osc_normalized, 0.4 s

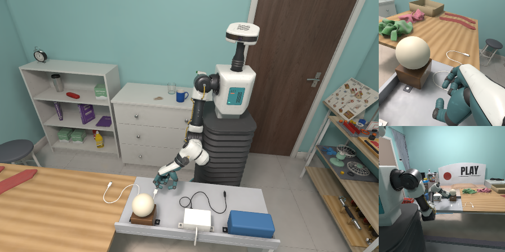R 476 -381 87, 44 -5 -90, -13 -99 -1, 12, tips 17 28 107, 17 66 108, 7 43 74, -10 41 66, -22 39 60. Base. Camera 1101 -354 842, -84 8 -54, 6 100 6

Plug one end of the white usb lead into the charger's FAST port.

[-0.030, -0.035, -0.042, -0.036, 0.003, 0.457, 0.69, -0.002, -0.013, -0.003, 0.000, 0.014, 0.000, 0.000, 0.000, 0.000, 0.000, 0.000, 0.000, 0.000, 0.000, 0.000, 0.000, 0.000, 0.000]
